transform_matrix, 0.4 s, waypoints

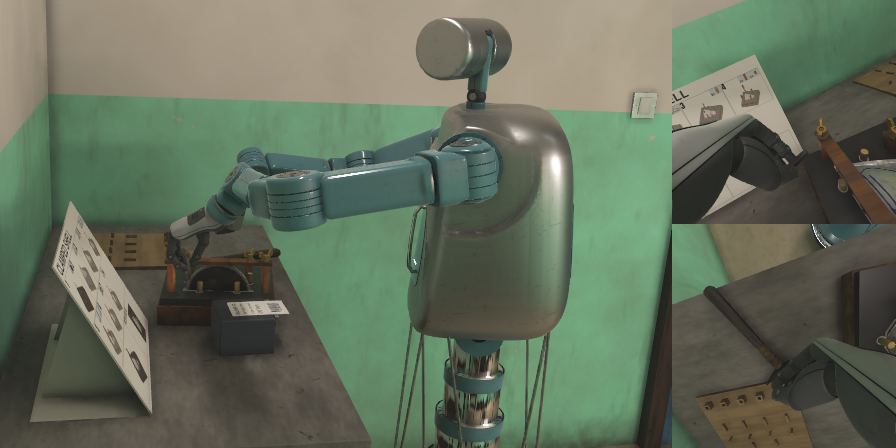R 665 -290 977, 76 -57 -32, -21 24 -95, 0, tips 15 44 124, 21 54 125, 4 51 125. L 598 101 990, 12 -33 -94, -92 -38 2, 2, tips 16 -39 124, 23 -56 126, 4 -57 126. Base. Camera 41 1708 1535, 15 -95 -26, -98 -17 6
right matrix: -0.612 -0.214 0.761 0.665 -0.788 0.244 -0.565 -0.290 -0.065 -0.946 -0.318 0.977; gripper: 0.000; thumb: 0.015 0.044 0.124; index: 0.021 0.054 0.125; middle: 0.004 0.051 0.125
left matrix: 0.366 -0.923 0.115 0.598 -0.864 -0.383 -0.326 0.101 0.345 0.020 -0.938 0.990; gripper: 0.002; thumb: 0.016 -0.039 0.124; index: 0.023 -0.056 0.126; middle: 0.004 -0.057 0.126
base: 0.000 0.000 0.000

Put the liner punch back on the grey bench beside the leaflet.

right thumb: 0.015 0.047 0.123; index: 0.021 0.052 0.125; middle: 0.005 0.050 0.124
left matrix: 0.374 -0.927 0.008 0.598 -0.927 -0.374 -0.017 0.186 0.018 -0.001 -1.000 0.926; gripper: 0.000; thumb: 0.018 -0.060 0.115; index: 0.021 -0.043 0.121; middle: 0.004 -0.049 0.122
